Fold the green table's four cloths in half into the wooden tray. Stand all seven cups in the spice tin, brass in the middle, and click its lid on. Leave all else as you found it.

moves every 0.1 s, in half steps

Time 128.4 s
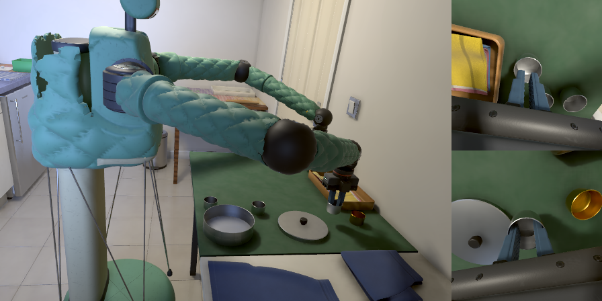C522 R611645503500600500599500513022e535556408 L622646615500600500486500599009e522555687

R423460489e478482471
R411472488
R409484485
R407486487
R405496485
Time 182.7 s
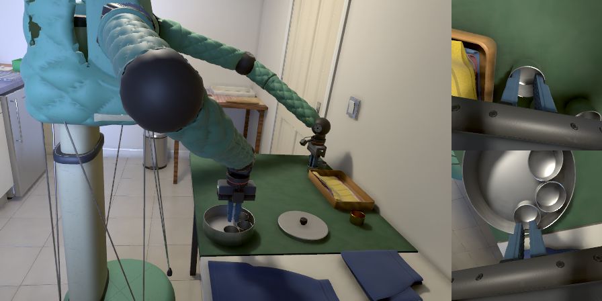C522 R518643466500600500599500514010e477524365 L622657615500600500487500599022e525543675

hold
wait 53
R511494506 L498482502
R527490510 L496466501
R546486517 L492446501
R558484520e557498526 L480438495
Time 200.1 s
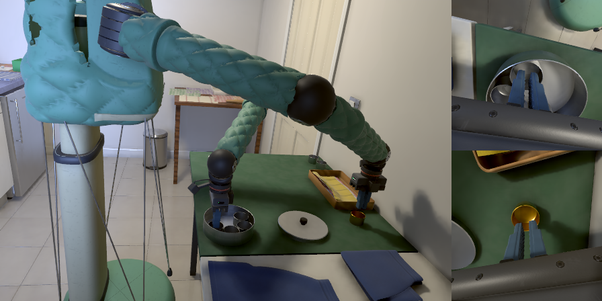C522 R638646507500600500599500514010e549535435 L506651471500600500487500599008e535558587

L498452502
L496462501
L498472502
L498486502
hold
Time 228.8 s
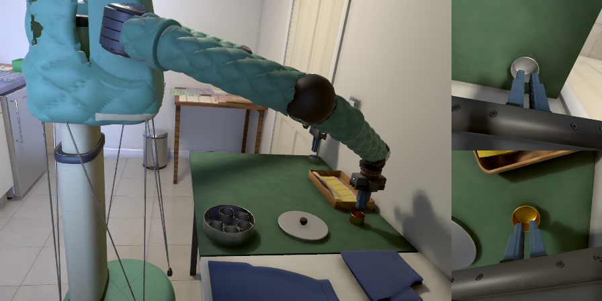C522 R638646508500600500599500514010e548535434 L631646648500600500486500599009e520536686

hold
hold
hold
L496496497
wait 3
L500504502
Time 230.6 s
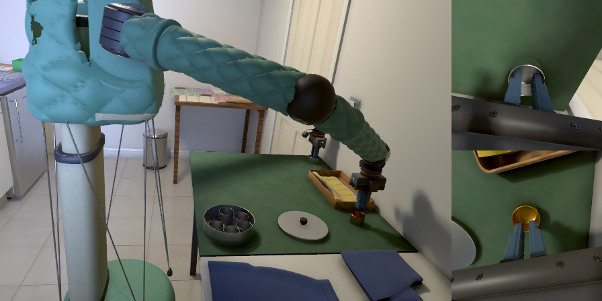C522 R638646508500600500599500514010e548535434 L632657648500600500486500599016e522544680

L498498502500500500506
L498496500
L498496500500500500510
hold
hold
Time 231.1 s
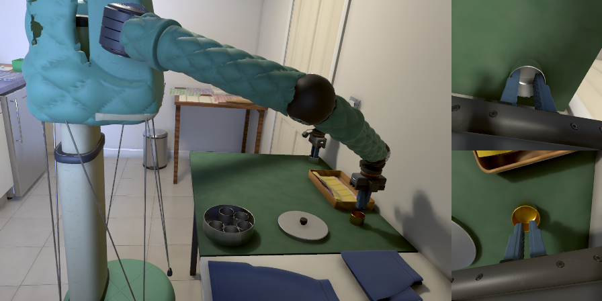C522 R638646508500600500599500514010e548535434 L632657648500600500486500599023e522544680

hold
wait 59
L496480499
L494464499
L492444501
L484436498
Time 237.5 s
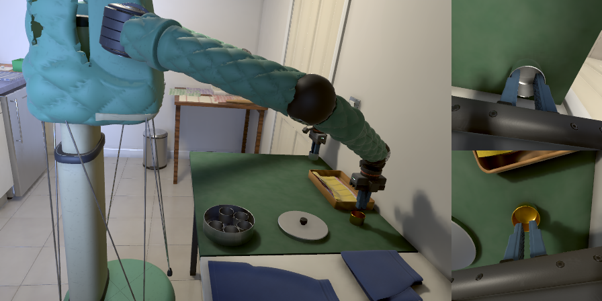C522 R638646508500600500599500514010e548535434 L632652648500600500486500599023e521540683

L460430486
L435438471e485462532
L419456460
L416474450
L415486442
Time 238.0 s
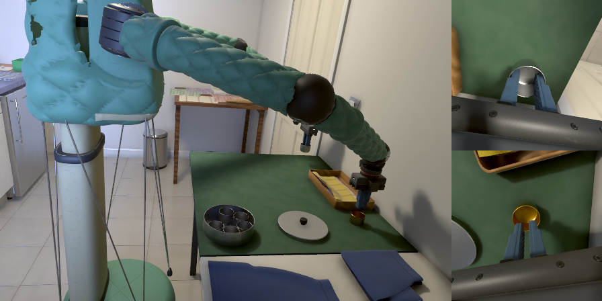C522 R638646508500600500599500514010e548535434 L614639638501600500486500599023e514529696

L420488436
L425492433
L427492427
L428492423e512500486
L430492424
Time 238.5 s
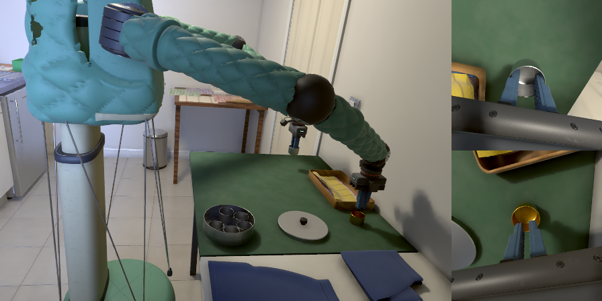C522 R638646508500600500599500514010e548535435 L595637620501600500486500599023e512526699

L430492420
L434494420
L438494421
L437496418
L437496418
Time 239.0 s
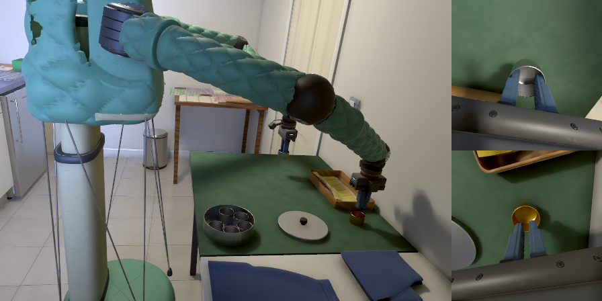C522 R638646508500600500599500514010e548535435 L579636599500600500486500599023e515526696

L437496416e530512460
L439496417e532508456
L439496417e533514452
L437496416
L437496418
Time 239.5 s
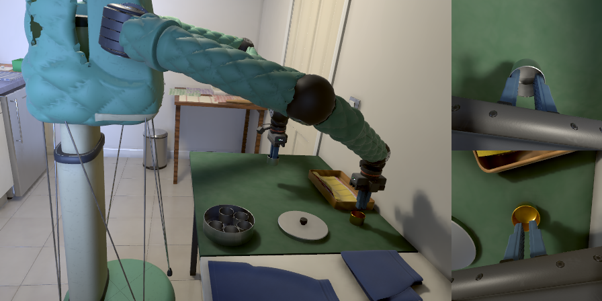C522 R638646507500600500599500514010e548535435 L563636578500600500486500599023e521527686

L437496418
L439498419
L437500418
L438500421
L437498416
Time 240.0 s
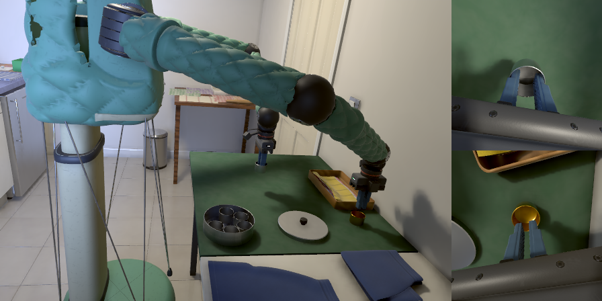C522 R638646507500600500599500514010e548535435 L548636557500600500486500599023e529532673

L439498417
L439498417e529522425
L441500417
L441500415
L443502417
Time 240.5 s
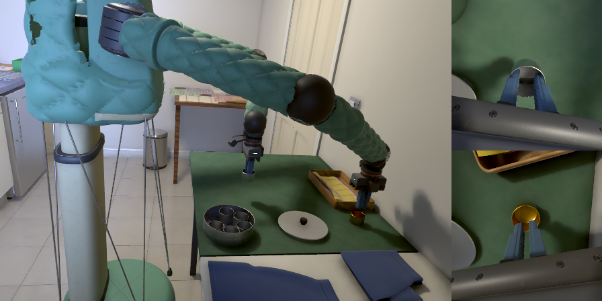C522 R638646507500600500599500514010e548535435 L533637534500600500486500599023e536538654

L443500415
L443502417
L443502415
L445502414
L445502414
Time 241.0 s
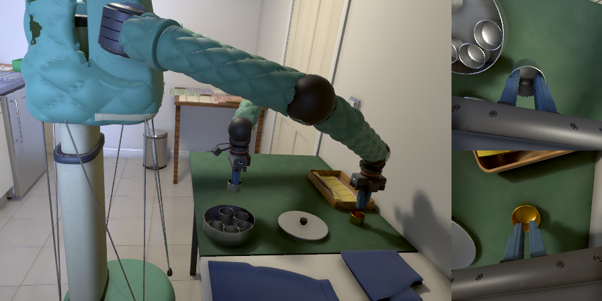C522 R638646507500600500599500514010e548535435 L519638512500600500486500599023e540545632

L447504416
L447504414
L451506416
L456508425
L463510434
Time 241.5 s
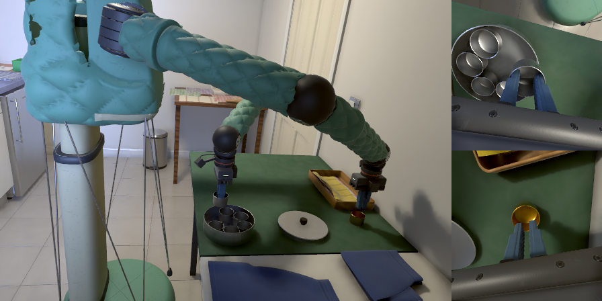C522 R638646507500600500599500514010e548535435 L508640492500600500486500599023e540552609

L472510452
L480506467
L488502484
hold
hold
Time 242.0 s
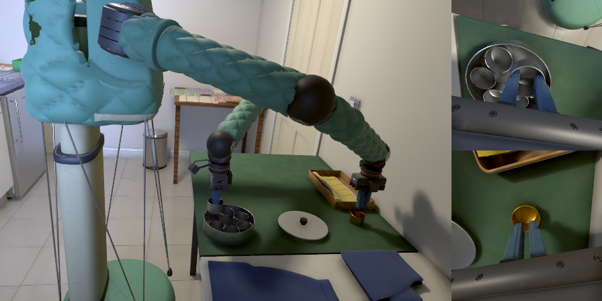C522 R638646508500600500599500514010e549535436 L504642484500600500486500599023e538554600

hold
hold
hold
hold
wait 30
L498502502
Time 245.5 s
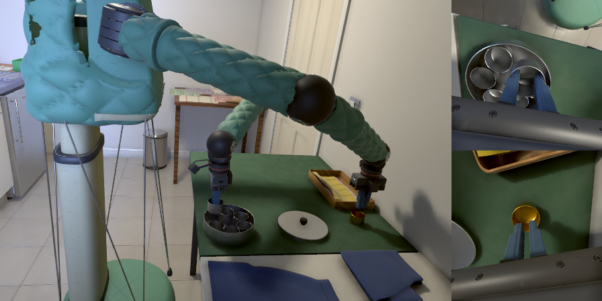C522 R638646507500600500599500514010e548535435 L504642484500600500486500599023e538554600

L498506502
L498510502
L498512502
L498516502
L498520502500502500500
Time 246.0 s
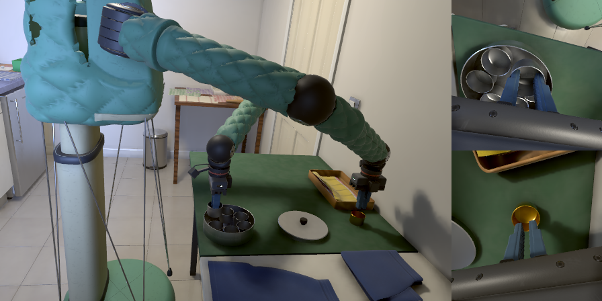C522 R638646507500600500599500514010e548535435 L504646484500600500486500599023e538556600

L498524502
L498528502
L498528502
L498526502
L496520501
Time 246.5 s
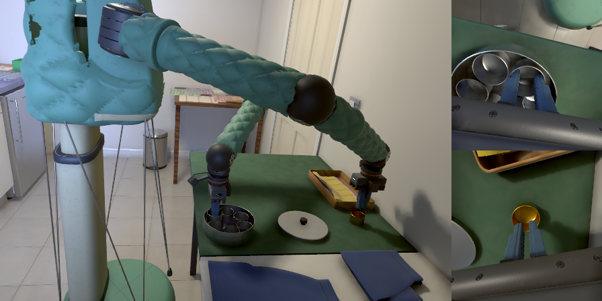C522 R638646507500600500599500514010e548535435 L504654484500600500487500599023e536560599

L496516501
L498512502
L498508502
L498504502
hold
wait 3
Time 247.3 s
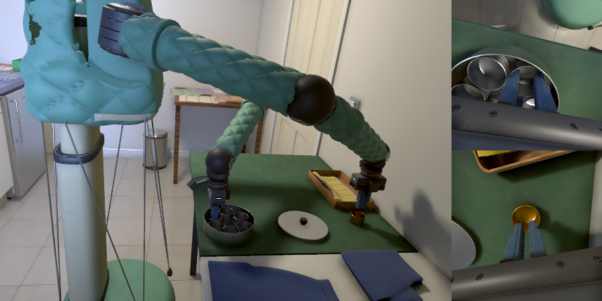C522 R638646507500600500599500514010e548535435 L504656484500600501487499599023e535562599

hold
L498498502
L498498502500500500493
hold
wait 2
L498496502500500500494
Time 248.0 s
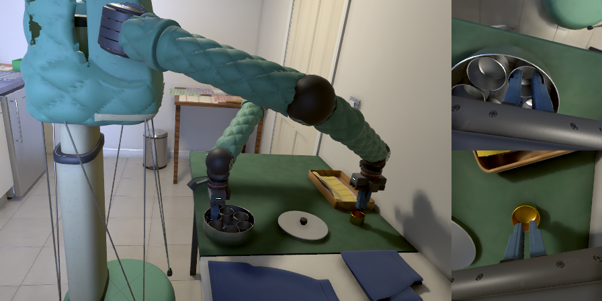C522 R638646508500600500599500514010e548535435 L504657484500600501487499599010e535562599

hold
L498496502
L498492502
L498484502
L498470502
L498456502
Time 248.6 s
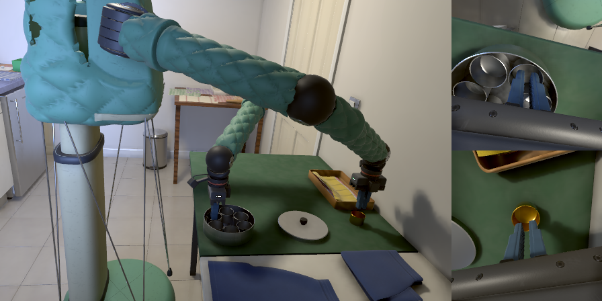C522 R638646507500600500599500514010e548535435 L504655484500600501487499599010e536560599

L498450500
L496452499
L498462502
L498472502
hold
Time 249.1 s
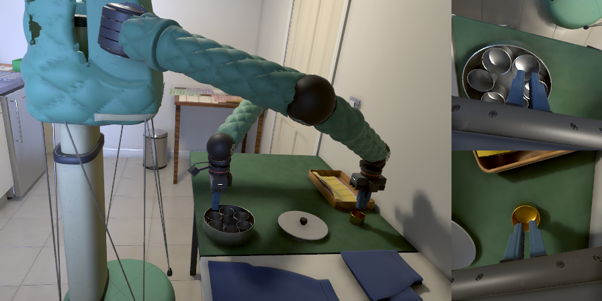C522 R638646508500600500599500514010e548535435 L504644484500600501487499599010e538555600

hold
L498498502
L498496502
hold
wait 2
L497498504
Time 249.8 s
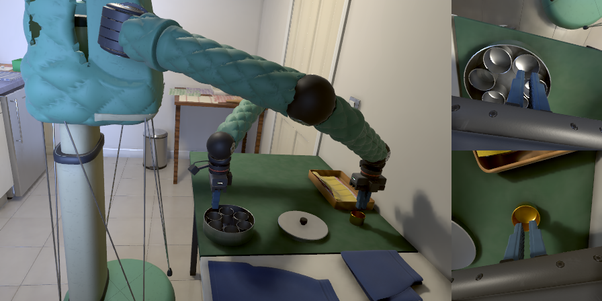C522 R638646508500600500599500514010e548535435 L504643484500600501487499599010e538554600

hold
hold
hold
R496504501
R496512501
R496524501
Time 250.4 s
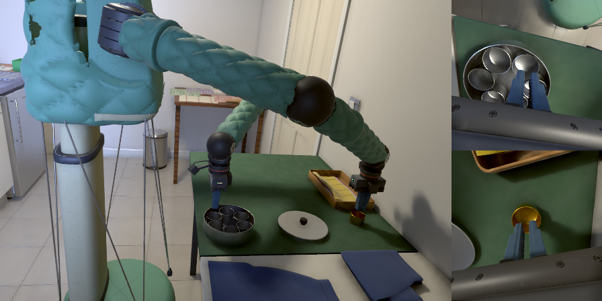C522 R638647507500600500599500514010e548536436 L504643485500600501487499599010e538554600

R496530501
R496534501
R498528502
R498524502
R498514502500500500506
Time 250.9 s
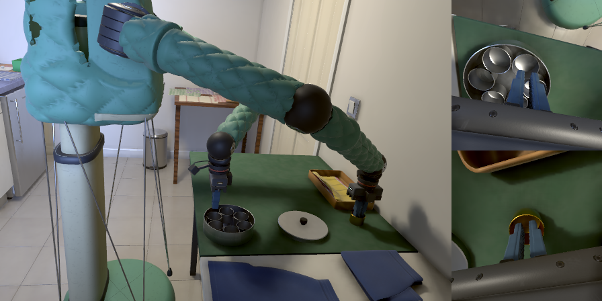C522 R638657507500600500599500514010e549541438 L504643485500600501487499599010e538554600

R498504502
hold
hold
R498496502500500500506
hold
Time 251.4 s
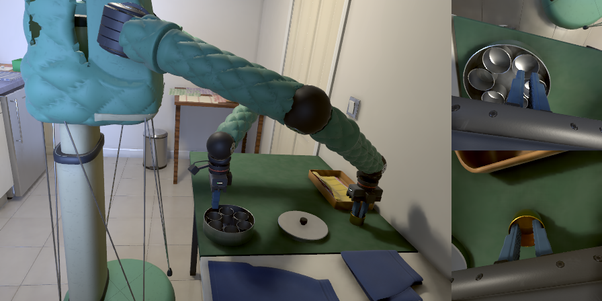C522 R638657508500600500599500514020e549542439 L504643485500600501487499599010e538554600

R498496502500500500510
hold
hold
L498498502
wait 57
R496484501 L496488514
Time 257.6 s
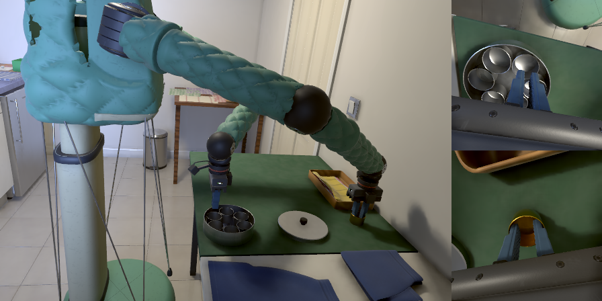C522 R638657508500600500599500514022e549542439 L504643485500600501487499599010e538554600

R496468501 L496480530
R496448501 L497470548
R488436500 L495464564498498500503
R464434495 L495460582498498500503
R441438490e484468455 L495460596500500500512
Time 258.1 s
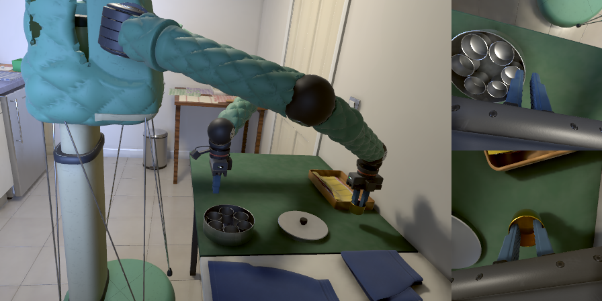C522 R633644507500600500599500514022e547535432 L504635500500600499486501599021e540549614

R421454485e479474449 L496462602
R412470482e475482448 L497466607502500500515
R408486479 L497472607
R410488481 L499472607500500500516
R406494481 L499474609
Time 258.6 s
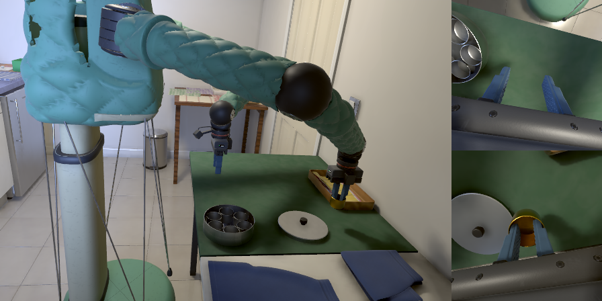C522 R611638502500600500599500514022e539527415 L504627528500600499486501599053e539540641

R406494479 L501476609502500500514
R408494479e468498457 L499476607502500500500
R408496479e469494459 L499476605500500500510
R408496479 L497476607
R404496478 L497478611502500500509
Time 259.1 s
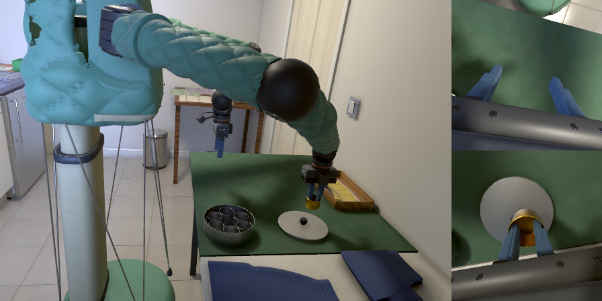C522 R587638496500600500599500514022e528525401 L504621556500600499486501599085e530532670

R408494479 L499474609
R408498479 L499476607502500500509e436456608
R406500477 L499476611e426454611
R406498479 L497478609500500500508e418456608
R406500479 L497480609
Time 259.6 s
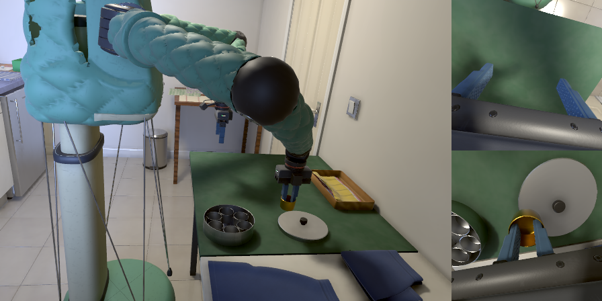C522 R564638491500600500599500514022e516525390 L504616583500600500486500599103e512521699

R406500479 L497480607500500500505
R408500479e464500471 L499482597
R408500479e462502470 L499484583
R408500479e463500473 L499488563502500500500
R406504479 L498492544
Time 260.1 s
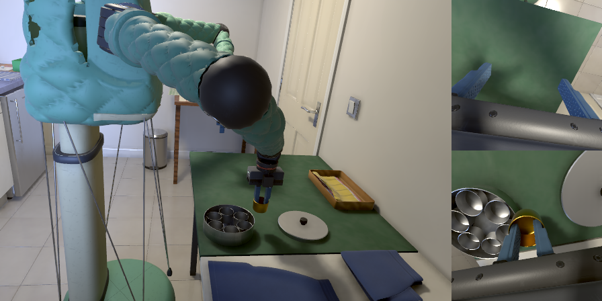C522 R540638485500600500599500514022e504525380 L504612605500600500486500599108e489514721

R408502481 L499494522
R410506481 L499498508
R420506483
R430510484e474502484
R447508491
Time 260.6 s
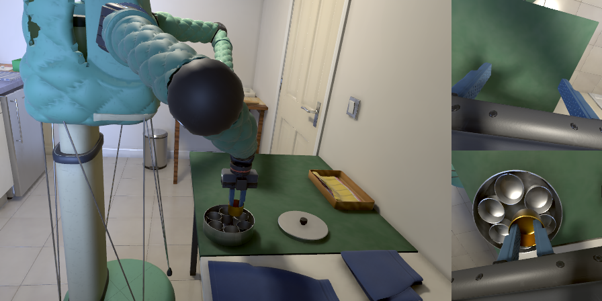C522 R520641480500600500599500514022e492527373 L504612606500600500486500599108e486513723

R462506495
R478502499
hold
hold
hold
hold
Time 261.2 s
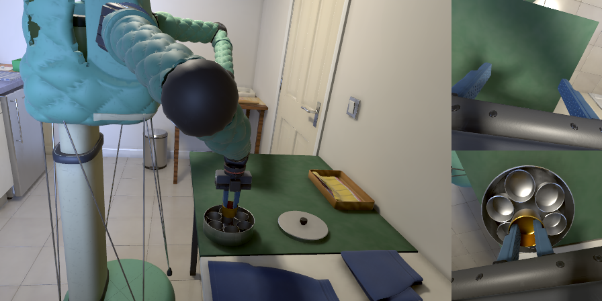C522 R516641480500600500599500514022e490527372 L504612606500600500486500599108e486513723

hold
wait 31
R498504500
R498510498
R500516498
R500516500
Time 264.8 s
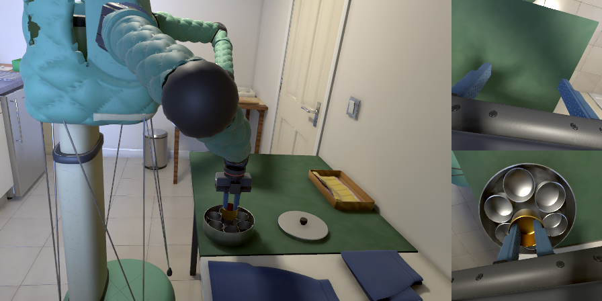C522 R517644479500600500599500514022e491528372 L504612606500600500486500599108e486513723

R498512502
R498508502
hold
hold
hold
hold
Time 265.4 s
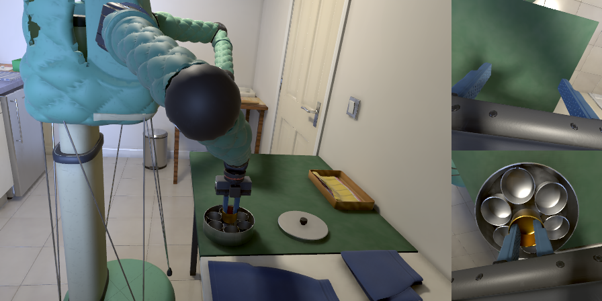C522 R517646479500600500599500514022e492529373 L504612606500600500486500599108e486513723

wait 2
R498500502
R498504502
R498508502
R498508500
R498510500
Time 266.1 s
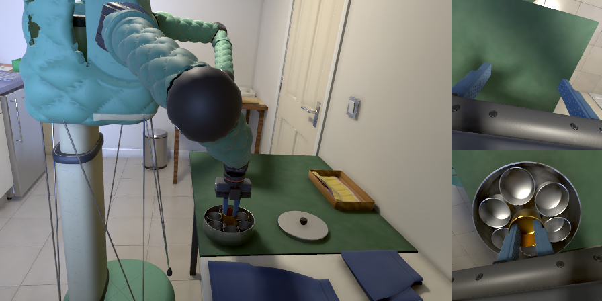C522 R517648479500600500599500514022e492530373 L504612606500600500486500599108e486513723

R498510502
hold
hold
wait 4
R498504502
R498510502
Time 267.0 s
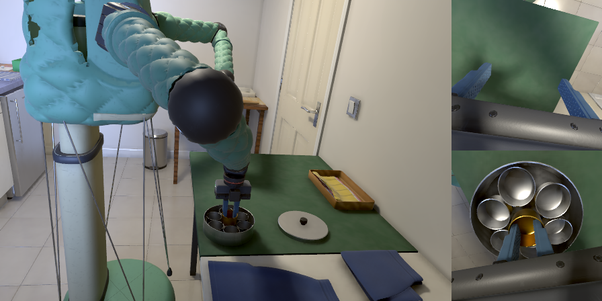C522 R517650479500600500599500514022e493531374 L504612606500600500486500599108e486513723

R498516502
R498520502
R498520502
R498516502e519504511
R498510500
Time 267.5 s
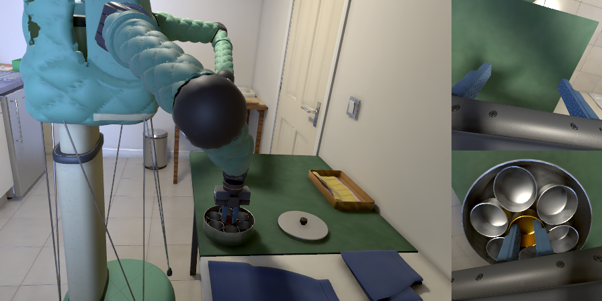C522 R517656479500600500599500514022e495533375 L504612606500600500486500599108e486513723

R498504500
hold
R498500502
hold
L498498502
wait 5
R498498502500500500494
